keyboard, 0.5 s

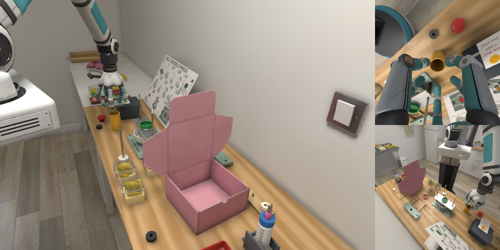R -323 470 1106, -1 100 0, 90 1 43, 60, tips 0 -38 147, 36 -11 147, 22 31 146, -22 31 146, -36 -12 147. Base. Camera 606, 1 46 89, 100 -3 0

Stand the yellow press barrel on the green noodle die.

> d1 f23
